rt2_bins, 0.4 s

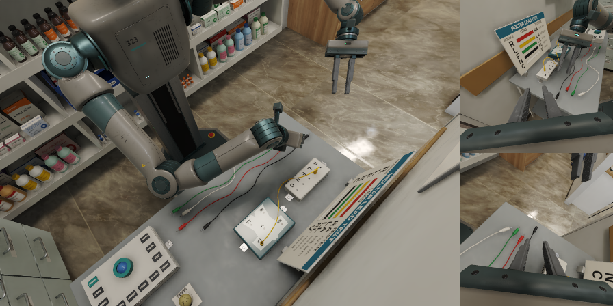R 580 211 104, 0 62 -79, 91 32 25, 34. L 587 423 197, 50 -65 -57, -79 -61 0, 31. Base. Camera 840 -233 874, -44 26 -86, 66 74 -11

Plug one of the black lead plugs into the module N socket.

0 121 137 113 165 172 91 188 128 128 128 128 128 128 192 128 128 128
